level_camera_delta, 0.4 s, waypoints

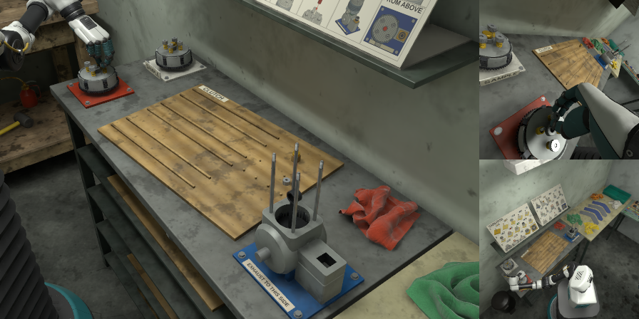R -409 656 1328, 0 100 1, 86 0 -51, 11, tips 15 33 124, 24 59 125, 5 59 125, -10 42 56, -22 42 51. Base. Camera 759, 0 61 79, 100 0 0

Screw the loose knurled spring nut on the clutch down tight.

R500496500500416501505t500499500i500503500m500504500r500499503l500499502 B500500500
